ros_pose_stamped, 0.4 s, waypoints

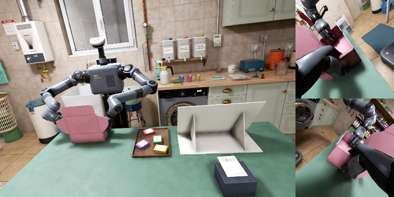R 502 -184 29, 3 20 -98, 9 98 20, 5, tips 17 40 120, 25 61 124, 6 62 123, -14 63 120. L 519 41 23, 0 3 -100, 7 100 3, 3, tips 17 -39 122, 25 -58 124, 6 -59 122, -14 -60 120. Base. Camera 1535 337 614, -94 1 -35, 5 99 -10
right_pose: {position: {x: 0.5015, y: -0.1838, z: 0.0295}, orientation: {x: 0.046, y: 0.994, z: 0.099, w: 0.013}}
right_gripper: {position: 0.0055}
right_thumb: {thumb_x: 0.0175, thumb_y: 0.0396, thumb_z: 0.1204}
right_index: {index_x: 0.0248, index_y: 0.0611, index_z: 0.1236}
right_middle: {middle_x: 0.0056, middle_y: 0.0620, middle_z: 0.1232}
right_ring: {ring_x: -0.0141, ring_y: 0.0633, ring_z: 0.1201}
left_pose: {position: {x: 0.5195, y: 0.0409, z: 0.0234}, orientation: {x: 0.035, y: 0.999, z: 0.015, w: 0.001}}
left_gripper: {position: 0.0034}
left_thumb: {thumb_x: 0.0172, thumb_y: -0.0390, thumb_z: 0.1221}
left_index: {index_x: 0.0245, index_y: -0.0583, index_z: 0.1241}
left_middle: {middle_x: 0.0056, middle_y: -0.0593, middle_z: 0.1220}
left_ring: {ring_x: -0.0138, ring_y: -0.0604, ring_z: 0.1198}
base: {forward: 0.0000, left: 0.0000, turn_left: 0.000}

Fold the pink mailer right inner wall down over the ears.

right_pose: {position: {x: 0.5026, y: -0.1819, z: 0.0199}, orientation: {x: 0.049, y: 0.999, z: 0.003, w: 0.006}}
right_gripper: {position: 0.0000}
right_thumb: {thumb_x: 0.0184, thumb_y: 0.0486, thumb_z: 0.1175}
right_index: {index_x: 0.0238, index_y: 0.0528, index_z: 0.1210}
right_middle: {middle_x: 0.0056, middle_y: 0.0586, middle_z: 0.1223}
right_ring: {ring_x: -0.0143, ring_y: 0.0621, ring_z: 0.1195}
left_pose: {position: {x: 0.5193, y: 0.0421, z: 0.0192}, orientation: {x: 0.034, y: 0.999, z: 0.017, w: -0.003}}
left_gripper: {position: 0.0000}
left_thumb: {thumb_x: 0.0220, thumb_y: -0.0660, thumb_z: 0.1091}
left_index: {index_x: 0.0235, index_y: -0.0404, index_z: 0.1161}
left_middle: {middle_x: 0.0056, middle_y: -0.0498, middle_z: 0.1173}
left_ring: {ring_x: -0.0148, ring_y: -0.0570, ring_z: 0.1185}
base: {forward: 0.0000, left: 0.0000, turn_left: 0.001}
